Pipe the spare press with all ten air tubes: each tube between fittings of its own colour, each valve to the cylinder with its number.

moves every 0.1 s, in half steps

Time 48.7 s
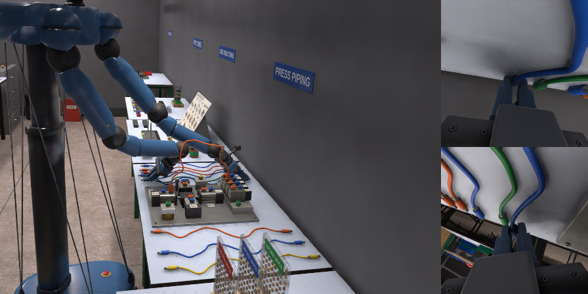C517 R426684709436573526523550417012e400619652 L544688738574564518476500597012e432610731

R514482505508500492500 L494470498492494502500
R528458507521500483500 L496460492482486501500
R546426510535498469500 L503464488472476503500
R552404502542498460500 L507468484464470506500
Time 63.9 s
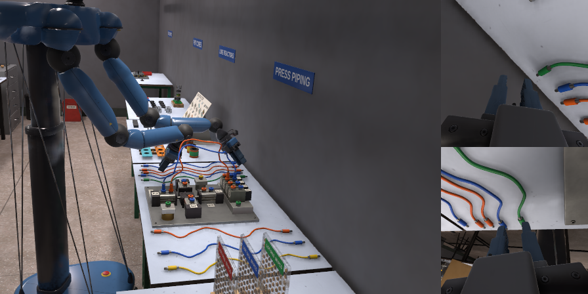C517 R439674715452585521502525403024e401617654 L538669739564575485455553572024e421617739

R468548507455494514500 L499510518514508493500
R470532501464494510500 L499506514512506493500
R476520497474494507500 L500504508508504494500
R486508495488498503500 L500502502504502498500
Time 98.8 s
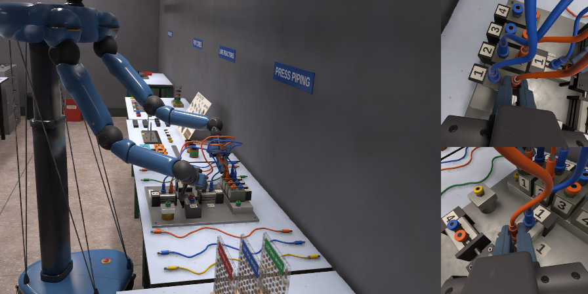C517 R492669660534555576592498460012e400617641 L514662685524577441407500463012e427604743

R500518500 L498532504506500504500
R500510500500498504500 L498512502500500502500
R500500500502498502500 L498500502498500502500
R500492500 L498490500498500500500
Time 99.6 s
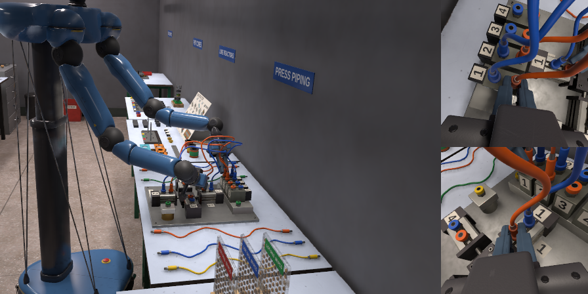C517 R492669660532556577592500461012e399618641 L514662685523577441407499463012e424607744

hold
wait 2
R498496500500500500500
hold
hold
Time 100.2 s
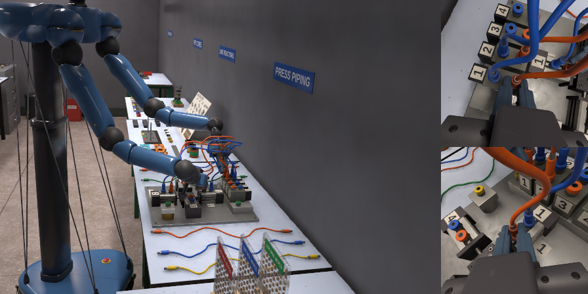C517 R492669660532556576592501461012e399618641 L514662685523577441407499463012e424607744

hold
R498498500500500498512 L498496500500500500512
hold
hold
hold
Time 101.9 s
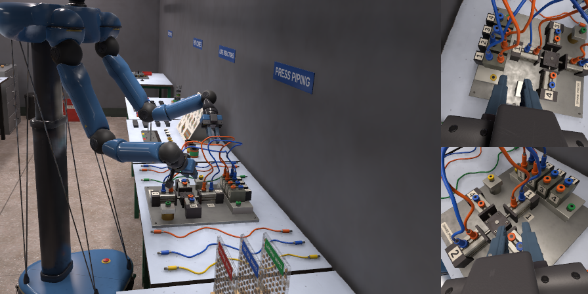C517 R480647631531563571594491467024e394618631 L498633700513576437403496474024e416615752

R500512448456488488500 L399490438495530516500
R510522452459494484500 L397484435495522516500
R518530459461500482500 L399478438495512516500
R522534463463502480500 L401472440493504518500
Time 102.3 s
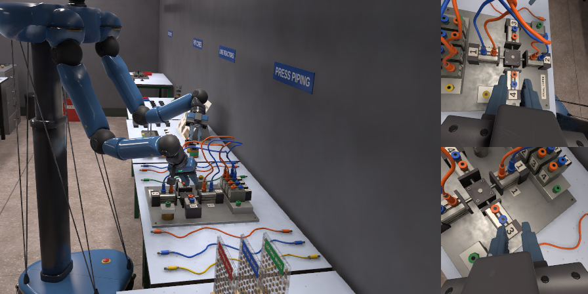C517 R482652621535579550593473477024e394619632 L476630687495575434402484490024e409618749

R524534465465502478500 L400466444491498520500
R525534467465502480500 L400462454491492520500
R525534469465500480500 L398460460489490522500
R525530471465498480500 L395460465489488526500
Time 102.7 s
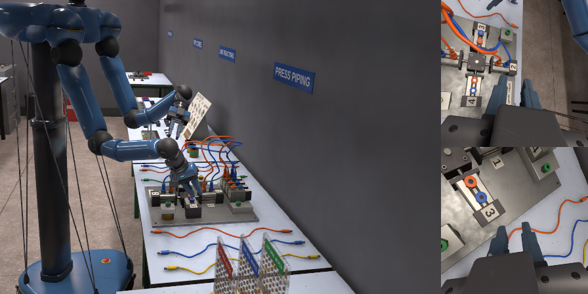C517 R488660613548583527588454487024e391621636 L453622677488569429406470487024e399623747

R525530471463498482500 L393464471491486532500
R527530467455494482500 L393476471496484540500
R528530463451490482500 L405494470502482544500
R523526469458490488500 L439516471508484538500
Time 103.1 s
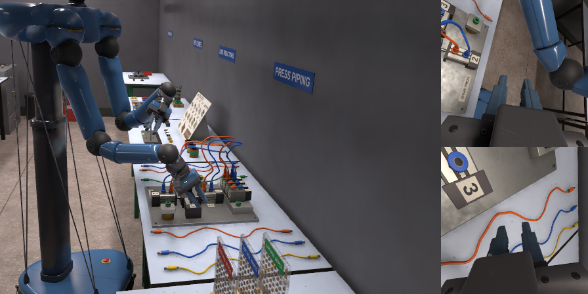C517 R493666605558581503581442509024e388623639 L431617671479563425420445476024e388627749

R517518477470494493500 L473530475513490531500
R509510488484496495500 L493522484509496516500
hold
hold
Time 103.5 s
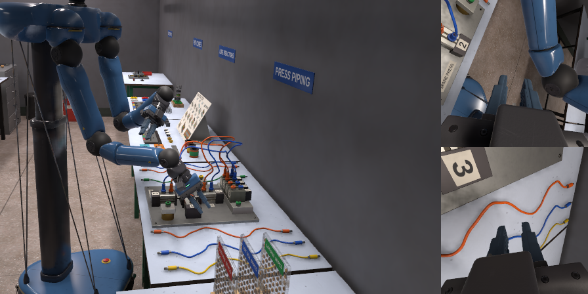C517 R496669602561579493579442521024e388623640 L427621667474565428429437468024e388627748

L498498502500500500500
hold
hold
B500498502
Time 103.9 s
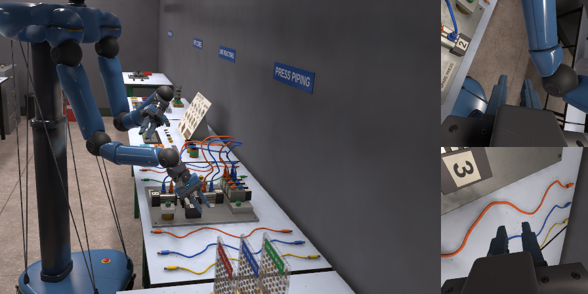C517 R495669602561579493578441520024e388623640 L427621667474565428429437468024e388627748

B499493505
B499489508
B498485511
B498481514
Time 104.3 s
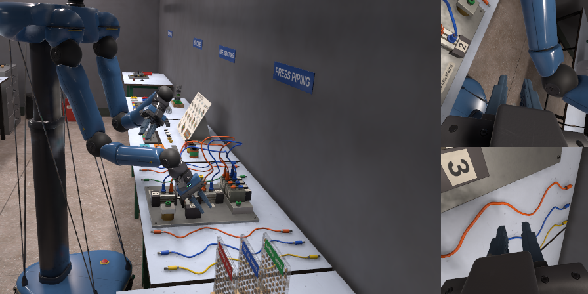C517 R497669602561579495578442522024e388623637 L427621665476565428430437467024e386627744

B497476517
B497472520
B497469523
L500500498 B497466526
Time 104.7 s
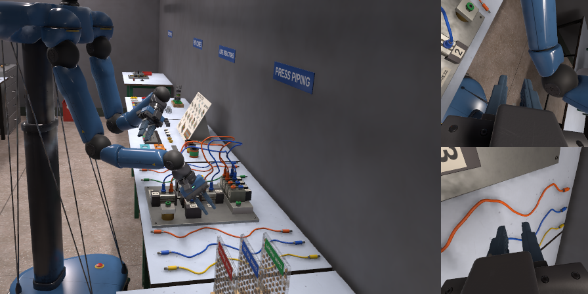C517 R501669600561579499577442527024e390623629 L427621659480565426432437463024e382627735

B497463528
B497459530
B496456532
B496454535
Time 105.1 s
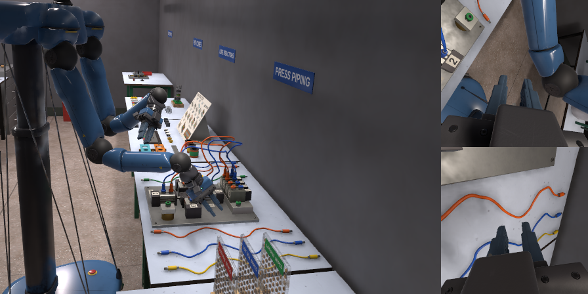C517 R508669598561579504574442534024e395623616 L429621649487565425436437456024e376627721

R500500498 B496452536
R500500500498500500500 B496450537
B496448539
B496446540
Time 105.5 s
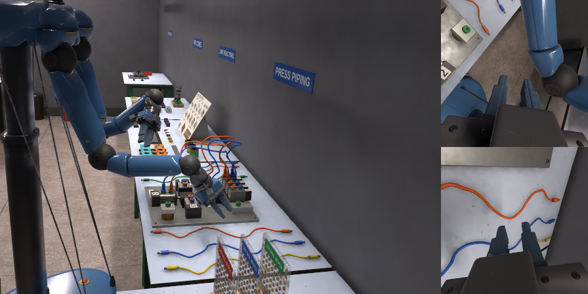C517 R516669596560579511569442543024e402623601 L432621638496565424442437449024e371627703

B496445541
B495445541
B495444542
R500498500 B496443542
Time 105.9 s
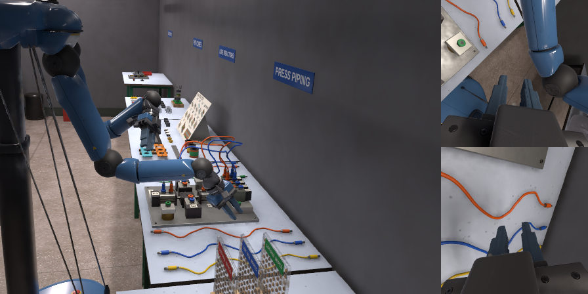C517 R526669595558579518563442551024e412623585 L437621626506565424449437442024e368627683

B496444542
B496445541
B496446541
B496446540
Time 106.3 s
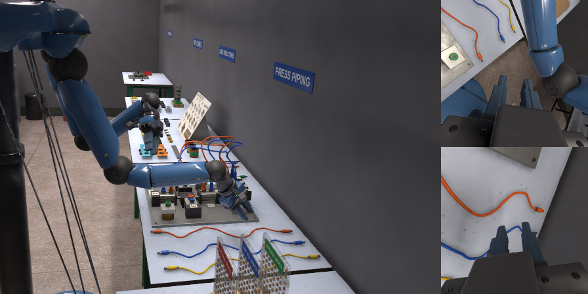C517 R536669595555579526556442559024e424623571 L444621614515565425457437436024e368627662

B495448539
B495450537
B496452536
B496453534
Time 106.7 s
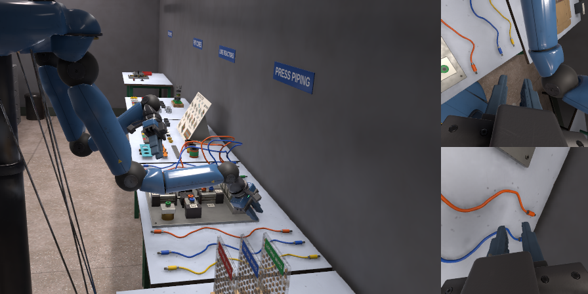C517 R545669596552579532549442565024e436623559 L451621605524565428464437431024e370627643

B496456533
B497460530
B497463528
B497466525
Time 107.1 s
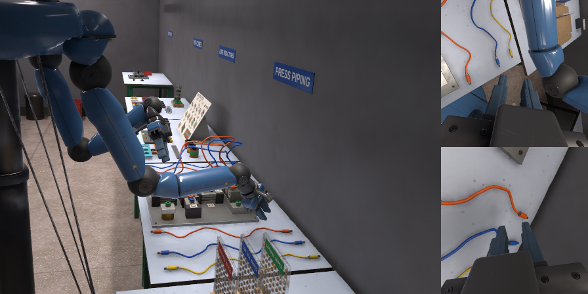C517 R552669598549579537542442569024e447623551 L458621597531565430471437428024e373627628

B497470523
B497474520
B497477517
B498481514
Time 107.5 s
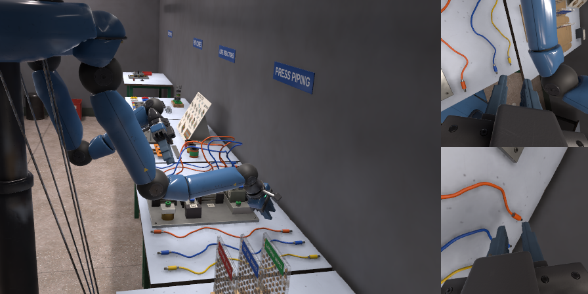C517 R556669600546579540538442572024e455623546 L462621593535565433476437426024e376627619

B499485511
B499489508
B499494505
hold
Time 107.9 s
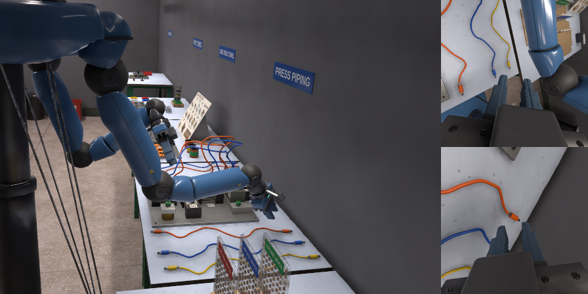C517 R558669601545579541536442573024e458623544 L464621591537565434478437426024e378627615

hold
hold
hold
hold
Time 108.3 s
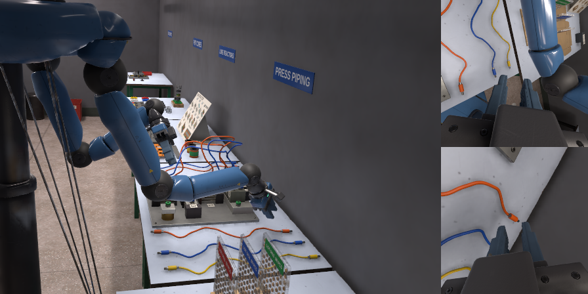C517 R558669601545579541536442573024e458623545 L464621592537565433478437426024e378627615

R502502498 L504504498500500502500
R506504496494498492500 L514524493499496512500
R514508493489494483500 L527548487499492524500
R520512493487492481500 L539572486501490534500
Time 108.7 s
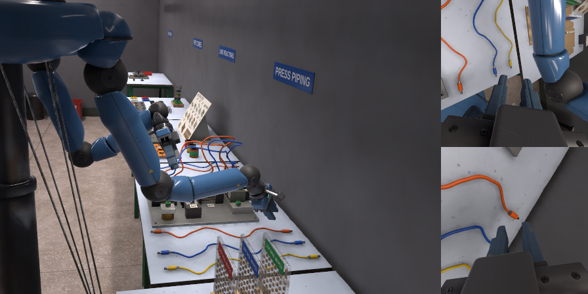C517 R559670600549578539531443576024e458624545 L467626590532568434486435426024e380626614

R524514493485490479500 L548590490506490540500
R526514493483490477500 L546602492512492543500
R524514493483490477500 L538606494516494543500
R522512493483490479500 L526606495520498543500
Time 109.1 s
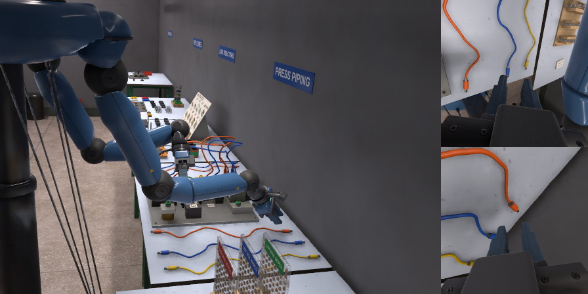C517 R565673599559574533516450585024e458623545 L477648588512580442511440420024e393621613

R520510493483490479500 L512604497524502545500
R518510495485490481500 L496596498528506543500
R516510495485490483500 L482584501530508541500
R516508495485490483500 L470572503530510539500
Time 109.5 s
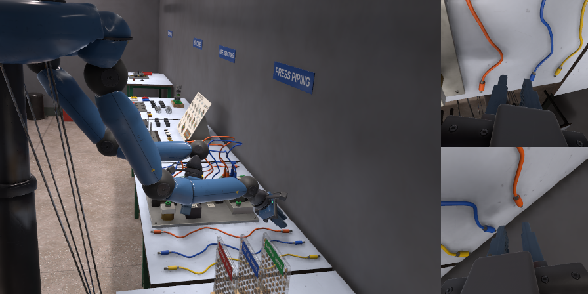C517 R569676597566569529502460592024e459623546 L477670588481590460524464410024e408611609

R514506495487492483500 L458558506528514537500
R512506497487492483500 L448542510528516537500
R510506496487490485500 L443530512529518535500
R508504498488492489500 L449516512523516527500
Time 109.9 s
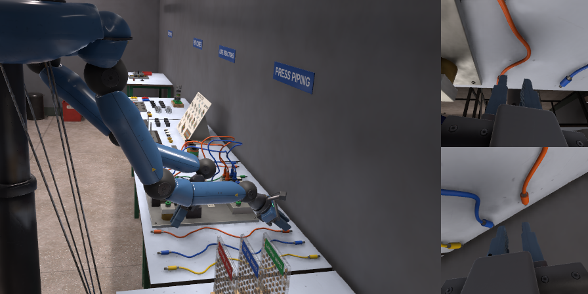C517 R572677596572564527491470595024e460622547 L466680590453587484519492402024e420599604

R504502498492494492500 L462504510515512519500
R500502500 L478502507508506510500
L492500502
hold
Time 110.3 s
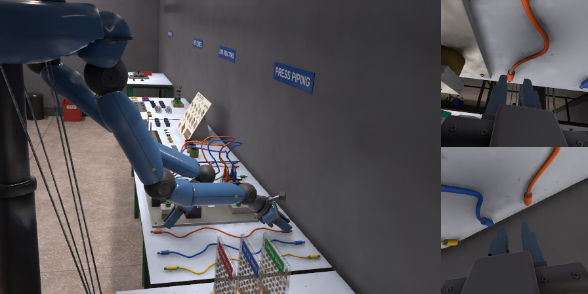C517 R573678596574562527487474596024e460622547 L461681591445583493513500401024e422596602

hold
L488510499
L476522501500502500500
L470526503
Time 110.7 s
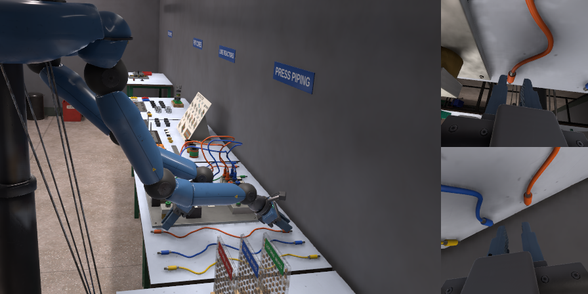C517 R573678596574562527487474596024e460622547 L458683591444583493513500401024e419600602

L474522503
L480518501
L486514499
L492510498
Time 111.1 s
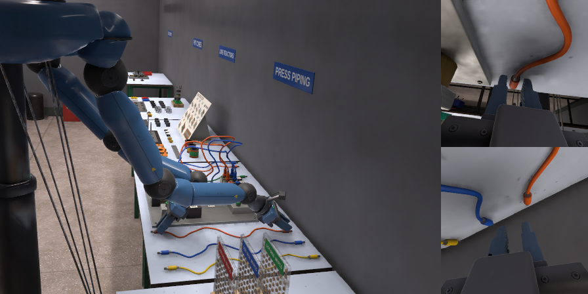C517 R573678596574562527487474596024e460622547 L454688592444583493513500401024e414605602

L496506498
hold
L498500500
hold
